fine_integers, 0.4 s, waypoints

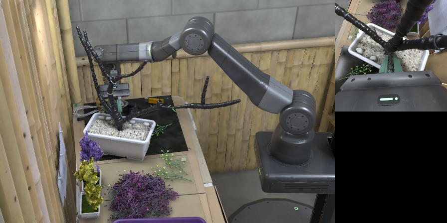R 694 -68 868, -14 65 -75, 94 32 10, 13. Base. Camera 475 1307 1906, 2 -81 -59, -100 -2 0
69389,-6819,86827,-14435,-20814,-6555,1254,0,0,0

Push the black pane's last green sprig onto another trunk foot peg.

69703,-9820,92310,-14220,-21109,-6391,3154,4,0,-2
